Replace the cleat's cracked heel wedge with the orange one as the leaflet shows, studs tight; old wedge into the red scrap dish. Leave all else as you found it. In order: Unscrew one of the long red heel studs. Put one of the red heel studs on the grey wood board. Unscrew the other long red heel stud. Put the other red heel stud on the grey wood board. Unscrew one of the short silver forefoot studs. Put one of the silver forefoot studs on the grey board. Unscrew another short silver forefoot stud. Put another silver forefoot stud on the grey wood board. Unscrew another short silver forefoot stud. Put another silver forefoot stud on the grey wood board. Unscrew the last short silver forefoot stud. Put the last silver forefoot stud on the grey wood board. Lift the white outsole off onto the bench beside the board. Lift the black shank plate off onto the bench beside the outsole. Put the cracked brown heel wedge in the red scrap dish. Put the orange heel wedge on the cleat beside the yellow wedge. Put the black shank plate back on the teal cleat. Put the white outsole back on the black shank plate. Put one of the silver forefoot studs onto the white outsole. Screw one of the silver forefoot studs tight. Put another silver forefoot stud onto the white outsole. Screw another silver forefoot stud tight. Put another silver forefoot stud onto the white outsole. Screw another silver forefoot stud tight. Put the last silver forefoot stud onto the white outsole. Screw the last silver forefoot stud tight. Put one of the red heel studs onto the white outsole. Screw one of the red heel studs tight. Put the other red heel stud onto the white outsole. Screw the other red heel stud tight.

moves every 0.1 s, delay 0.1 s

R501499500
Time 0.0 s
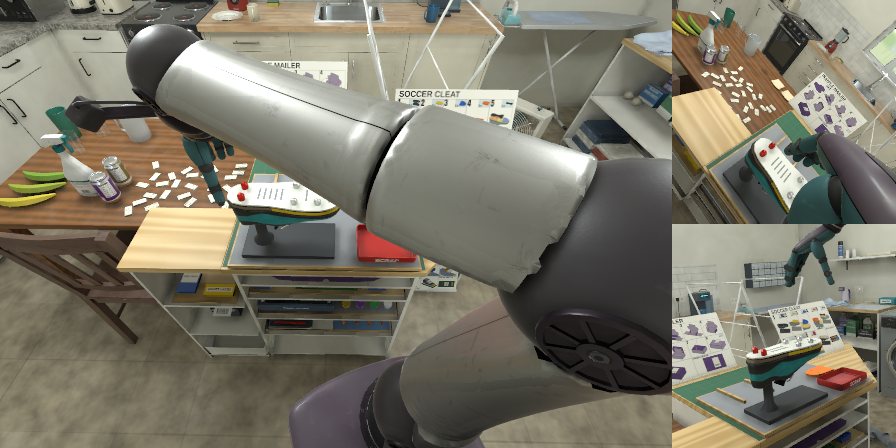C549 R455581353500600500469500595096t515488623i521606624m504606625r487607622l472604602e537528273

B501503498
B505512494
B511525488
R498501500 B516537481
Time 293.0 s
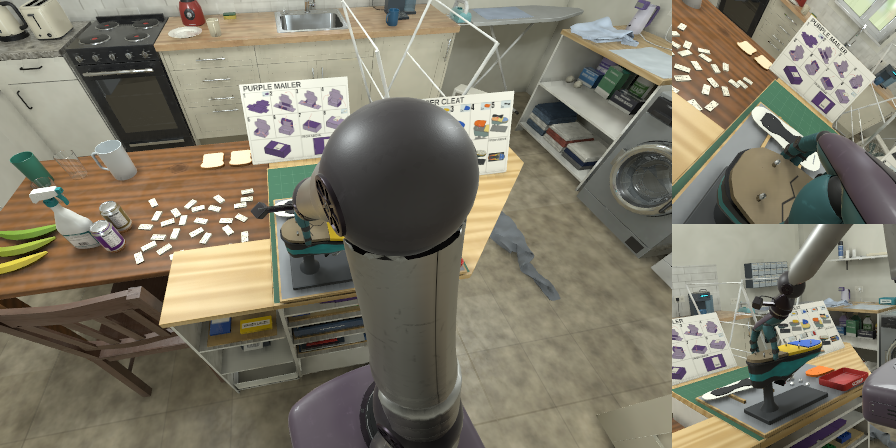C549 R485645378500600500479500598078t515502625i524595626m507595625r490542556l478542551e514532292

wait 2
R501497499
R501490499e502491500
R501482499e502483501
R502476499e501476501
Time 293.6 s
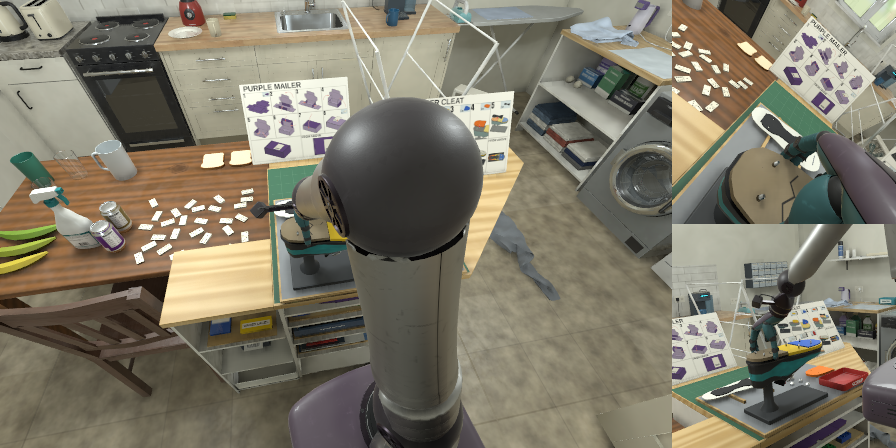C549 R485645378500600500479500598078t515502625i524595626m507595625r490542556l478542551e515532292

R501478499e500478501
R501485499e500485501
Re500493501
hold
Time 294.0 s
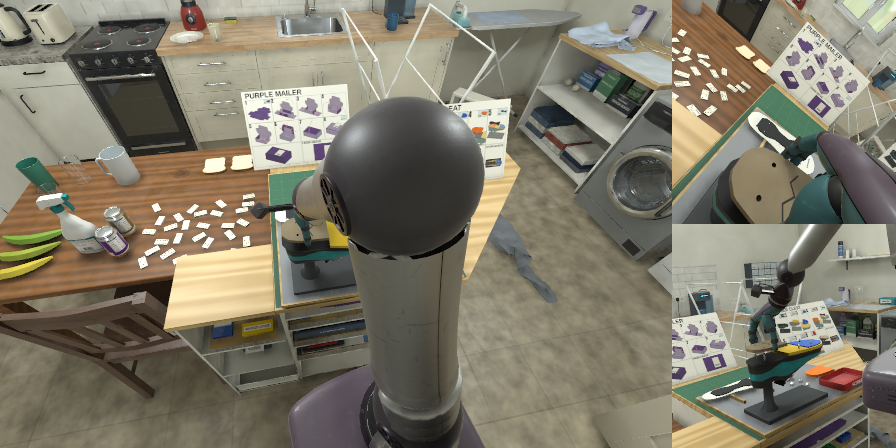C549 R485645378500600500479500598078t515502625i524595626m507595625r490542556l478542551e515532292

hold
hold
R507494500
R516490501
R533490504
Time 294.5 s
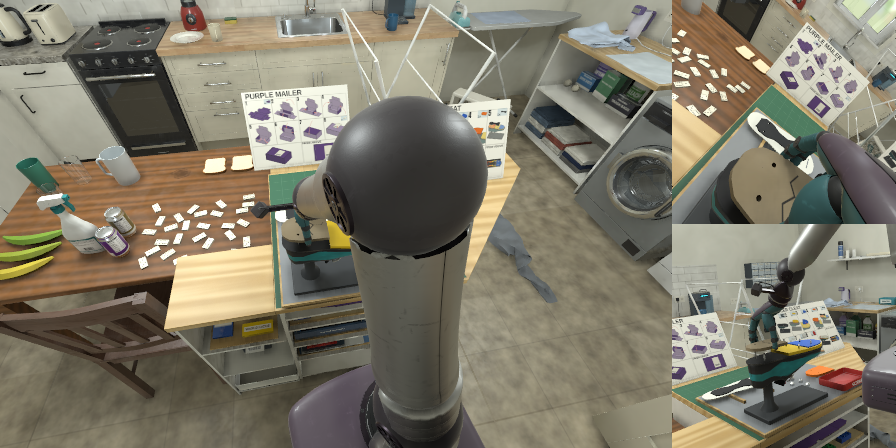C549 R487644379500600500479500598078t515502625i524595626m507595625r490542556l478542551e517531292

R548494506
R561497509e530497503
R567499510e530498504
R568499510e528499504
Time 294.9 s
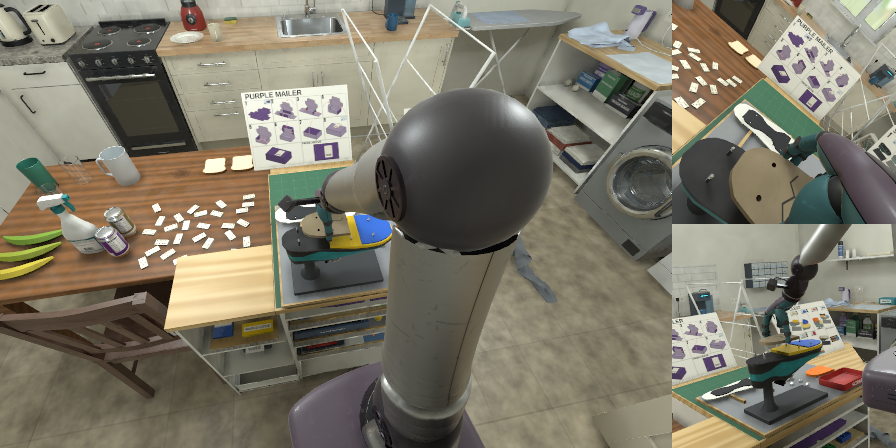C549 R501643381500600500479500598078t515502625i524595626m507595625r490542556l478542551e524530292

R567499510e529501505
R567499510
R571499511500501500500
R576500511
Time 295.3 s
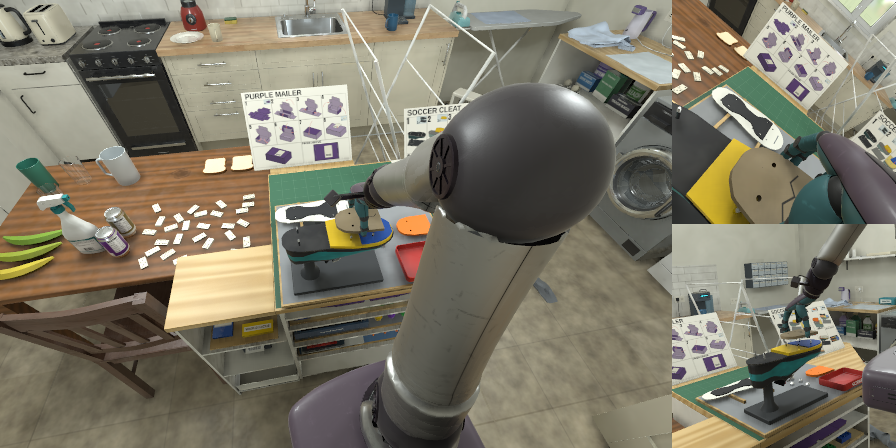C549 R522643384500600500479500598078t515502625i524595626m507595625r490542556l478542551e533530294

R580500511
R581503512500500501500
R580509511500500503500
R577519511500501506500
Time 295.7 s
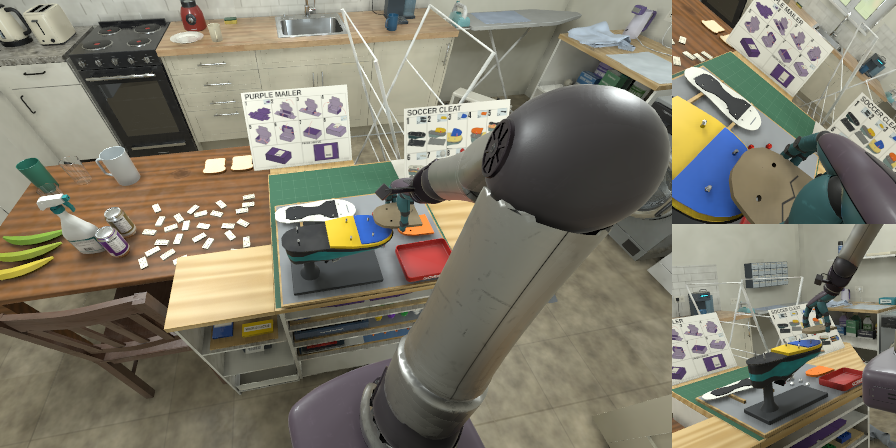C549 R547643388499600499480501598078t515502625i524595626m507595625r490542556l478542551e544532297

R569534510499501510500
R559548508498501515500t501517500r500501499
R544562506497500519500
R531570504496500521500
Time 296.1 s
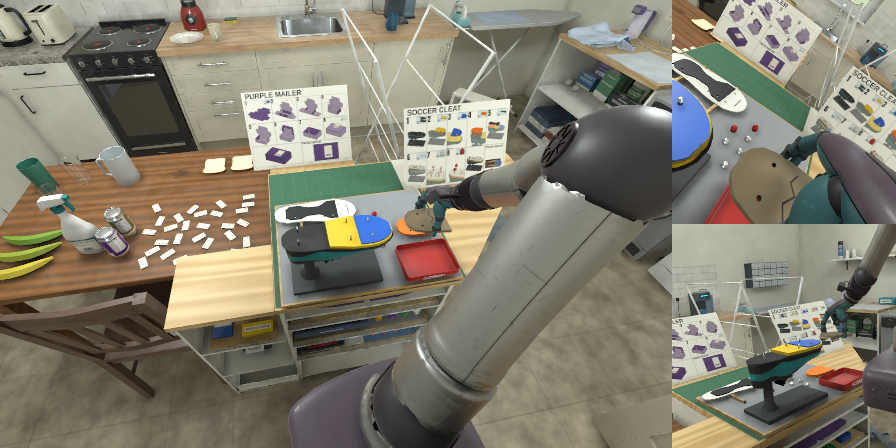C549 R568655392487599497481500598078t515502625i524595626m507595625r490543556l478542551e563540305

R520571502497500520500
R514566501497500517500
R508552499
R503537499
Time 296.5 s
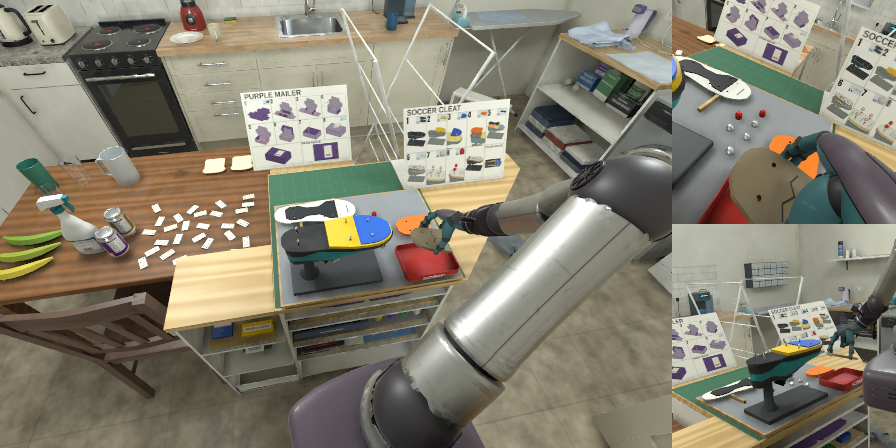C549 R574677393466594493480500598077t516502625i524595626m507594625r490543556l478542551e584559315

R500521498500501502500
hold
hold
hold
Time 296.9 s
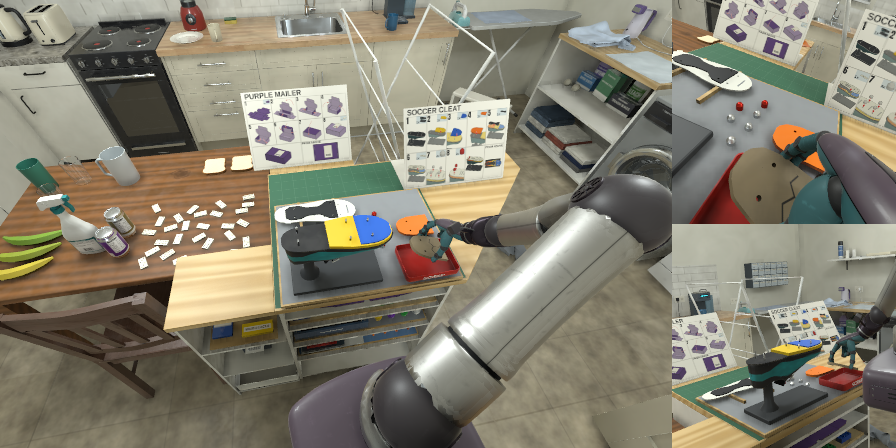C549 R575684393463593493481500598077t516502625i524595626m507594625r490543556l478542551e591568317

hold
hold
hold
R498498499
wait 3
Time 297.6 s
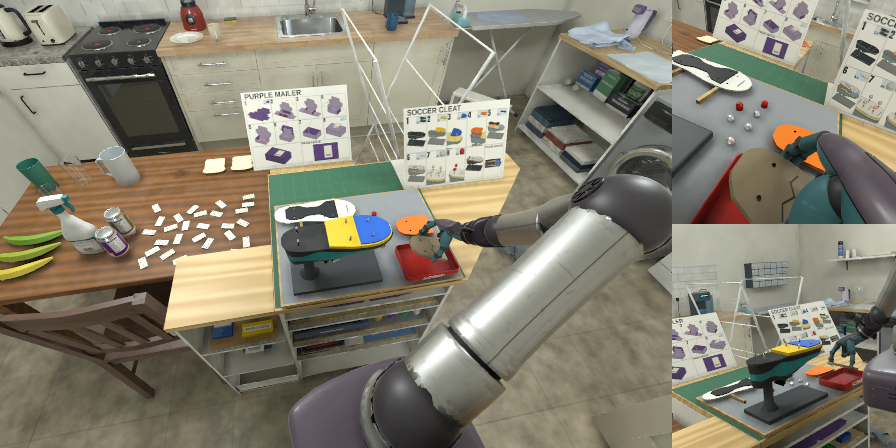C549 R575684393463593493481500598077t516502625i524595626m507594625r490543556l478542551e591568317

R499500498500499500500
R502504495500498500500
R504510491500497500500
R504515492
R503517494
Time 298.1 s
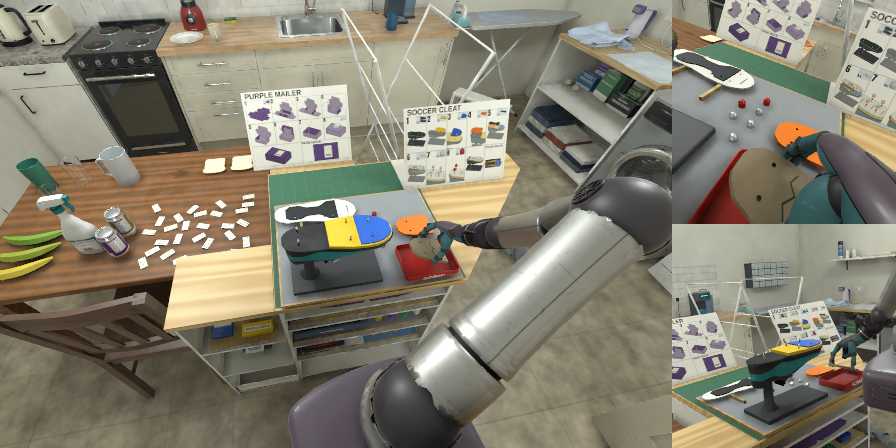C549 R575686391463593492479500598077t516502625i524595626m507594625r490543556l478542551e592569317

R501518497
R499517498e504512506
R499512499e502508505
hold
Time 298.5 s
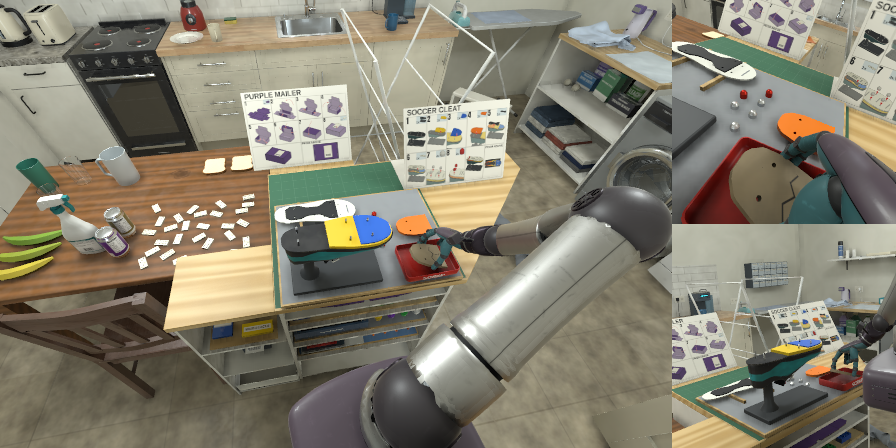C549 R576692390463593492478500598077t516502625i524595626m507594625r490543556l478542551e594573318

hold
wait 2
Rt500509500i500496500m500495500
Rt499500500i500499500m500499500
Rt500498500i500502500m500502500
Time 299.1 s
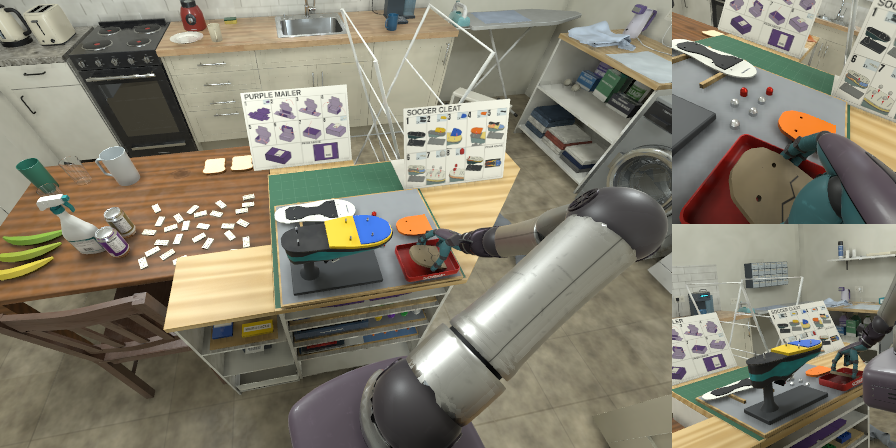C549 R576693391463593492478500598078t516502625i524595626m507594625r490543556l478542551e594574319

Rt500497501i500504501m500504500
hold
Rt500498500i500501500m500504500r500499501l500500501
Rt500497499r500498504l501498503
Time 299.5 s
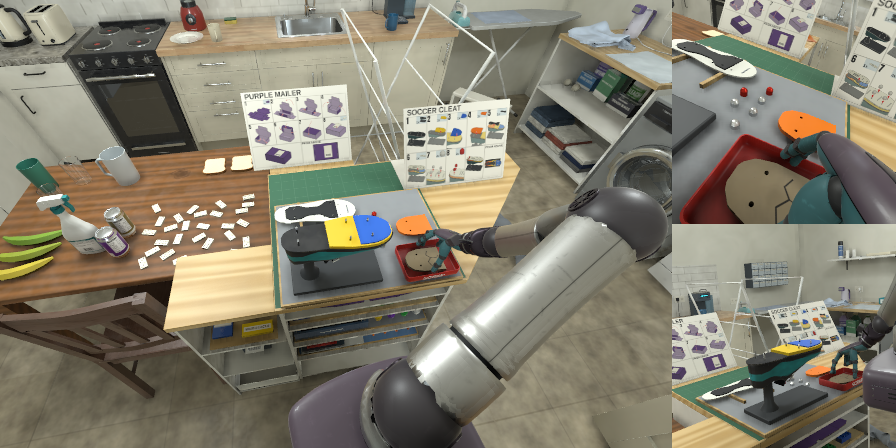C549 R576693391463593492478500598086t515498626i524599626m507598625r490543556l478542551e594574319

Ri500501499l500499503
R499494499t500497499r500497504l501498505
R499485499r500498503
R497479509501500496500
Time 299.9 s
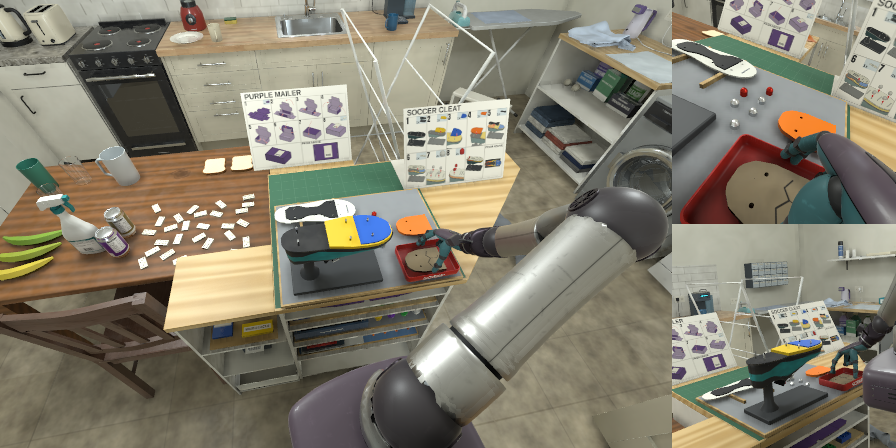C549 R576693391463593492478500598089t515495625i524599626m507600626r490541560l478540555e594574319

R494479527502501491500t500499500r500500502l500500502
R491485547503501485500r500500502
R489491562504502480500i500501500r500500502l500500502
R488495567505502478500r500500502
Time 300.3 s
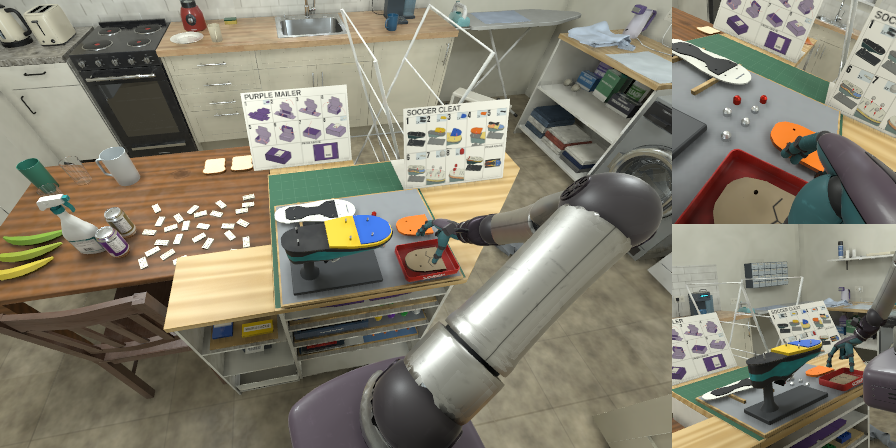C549 R575687398471595493479500598091t515494624i524599626m507600625r490539563l478539558e589569322

R487497567505502478500
R489501555504502482500r500501501
R492507538503502487500r500501501
R496510521502501492500r500501501
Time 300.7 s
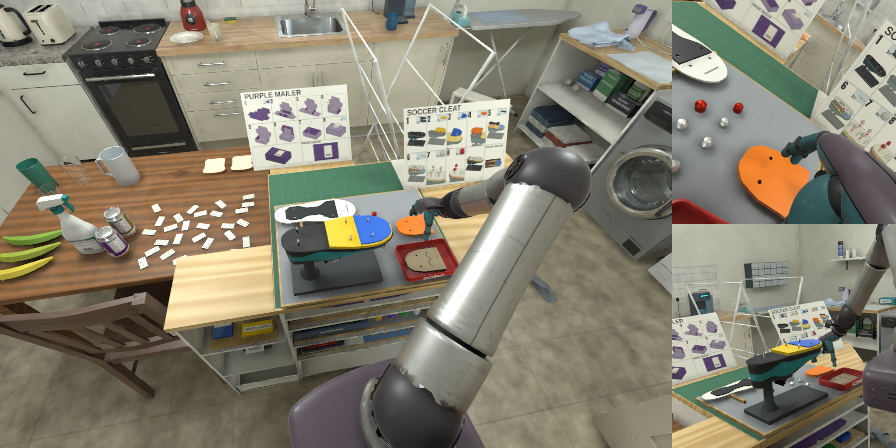C549 R572687419493600498481501598092t515494625i524601625m507600625r490539565l478539559e575570335

hold
R499503503
hold
hold
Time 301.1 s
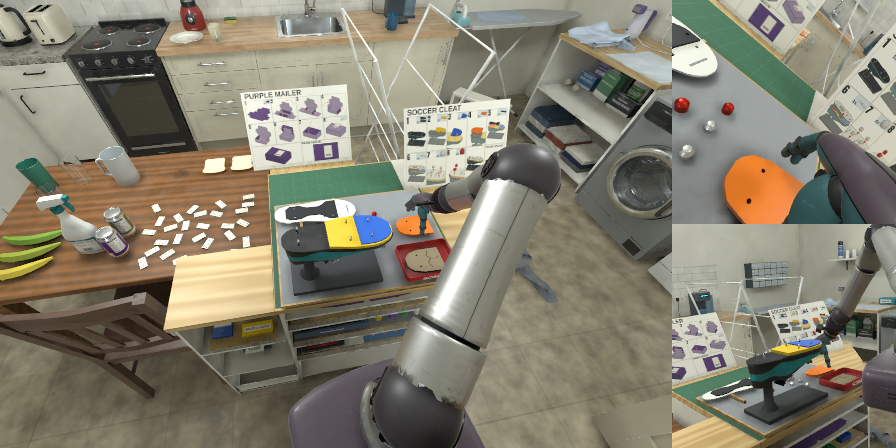C549 R572689424500600499482501598092t515494625i524601625m507600625r490540566l478539559e571572339

hold
R500505500t500497500i500502500m500503500
R500511500501499500500
R501516500
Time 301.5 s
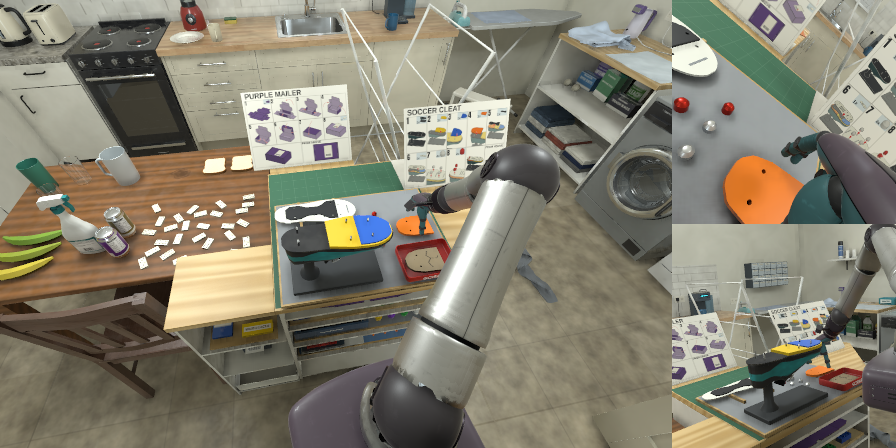C549 R572690425500600500482500598095t515492624i524602625m507602626r490540566l478539559e571573340

R501517501500498500500
R500516500
R499513500500499500500
R499508499
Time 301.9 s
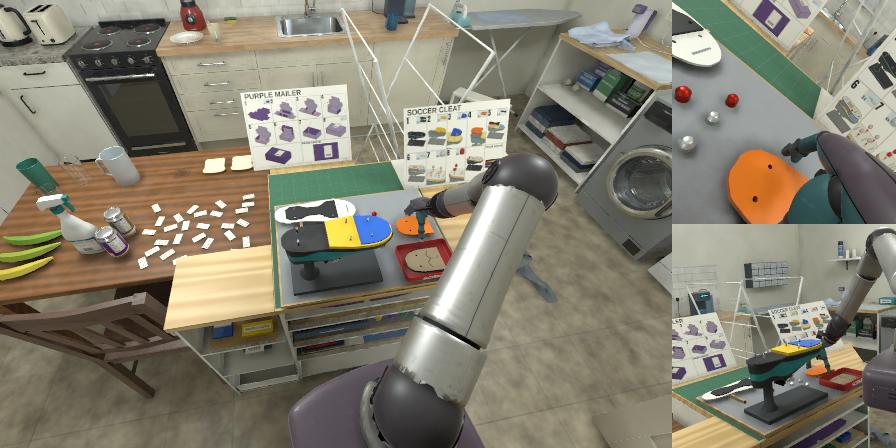C549 R572696425500600500480500598096t515491624i524603625m507603626r490540566l478539559e574577341

hold
hold
hold
Rt500506501i500496500m500495500
Rt500513501i500490500m500489500
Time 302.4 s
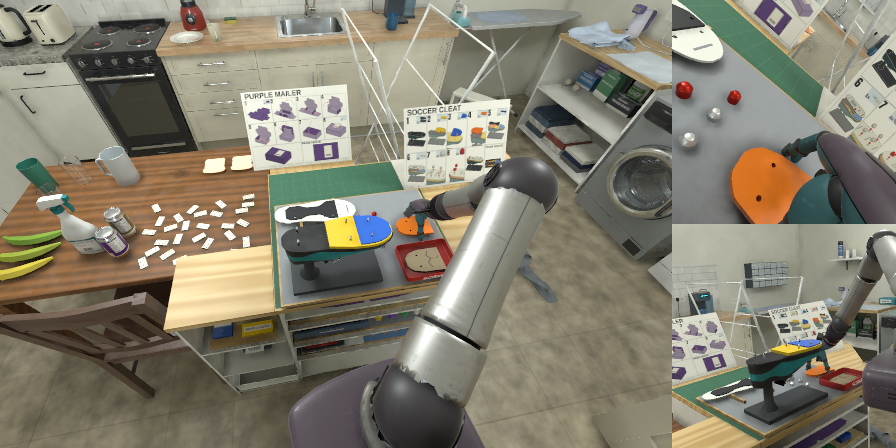C549 R572698425500600500480500598096t515491624i524603625m507603626r490540566l478539559e575579341

Ri500490500m500489500
Rt500508500i500491500m500490500
Rt500496500i499500500m500499500
Rt500504501i499497501m500496500r500500498l500500499
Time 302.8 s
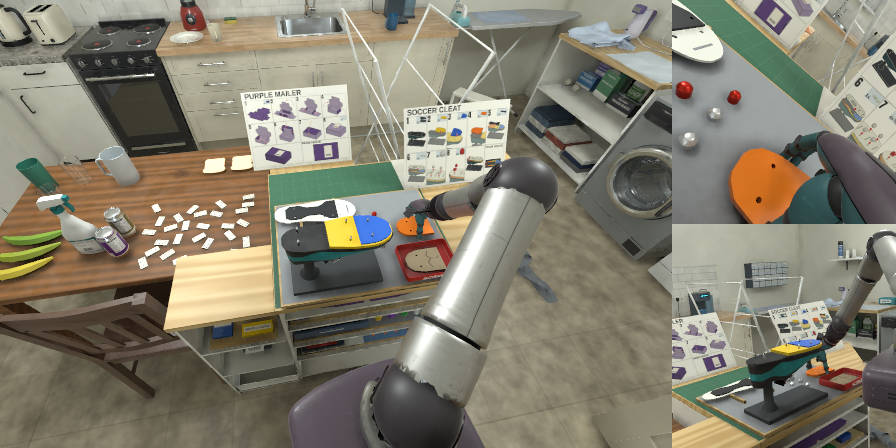C549 R572698425500600500480500598080t515499626i524594625m507594626r490540566l478539559e575579341

Rt500515503i499495501m500494500r500500497l501500497
Rt500519502i500492501m500492499
Ri500491500m499490499r500500497
Rr500500497l501500498
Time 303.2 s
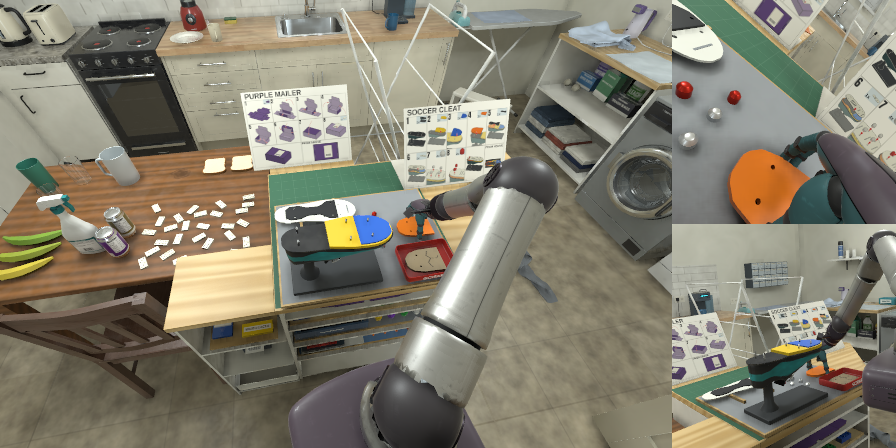C549 R572698425500600500480500598079t515499626i523593626m507593626r490540563l479539557e575579341

Rl500500498
Rr500500497l500500498
Rl500500498
Rr500501497l500501498
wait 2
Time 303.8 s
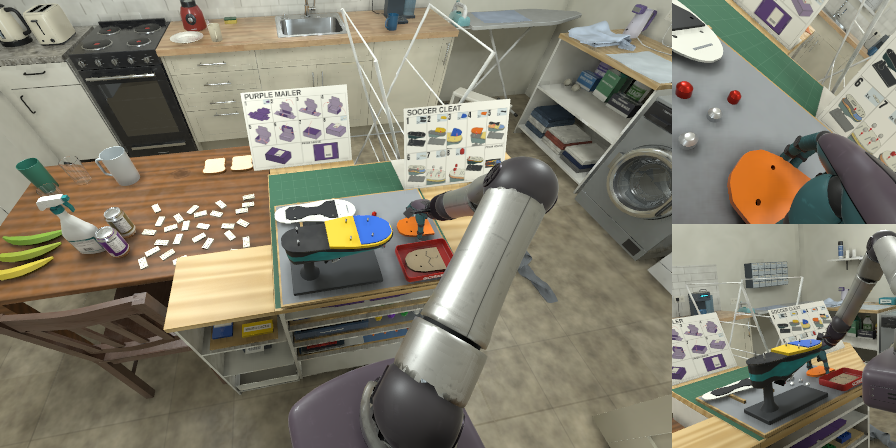C549 R572698425500600500480500598078t515499626i524592626m506592625r491541558l479540553e575579341

Rm500491500r499501499l500501499
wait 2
Ri499492501r500501499l500501499
R500498499
R500493499
R499486499
R498473498
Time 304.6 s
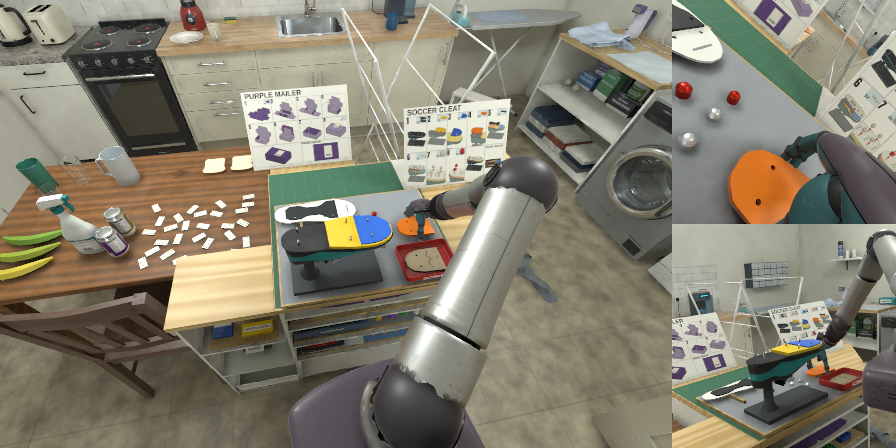C549 R572697425500600500480500598078t515499626i523592626m506592626r490542556l478542551e575579341

R496461496
R492446494e473459488
R489436492e466452483
R486429491e462449479
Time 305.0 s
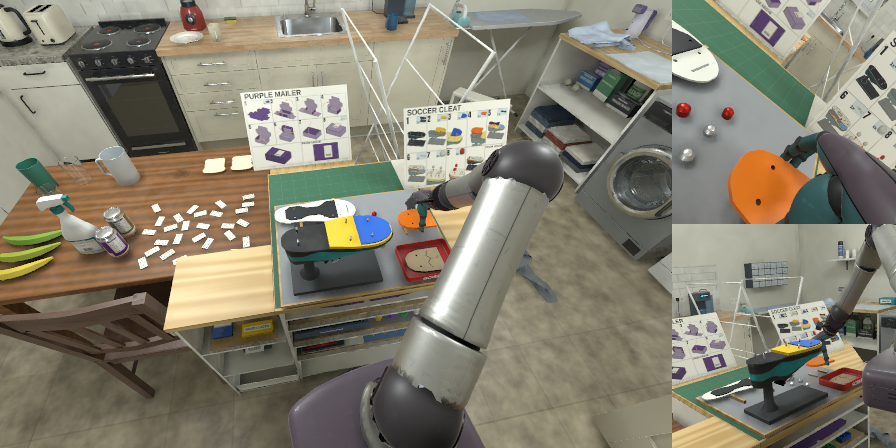C549 R571684424500600500480500598078t515499626i523592626m506592626r490542556l478542551e570570338

R485427489e461451475
R482428487e461454472
R478430485e460458469
R469435481e460461466
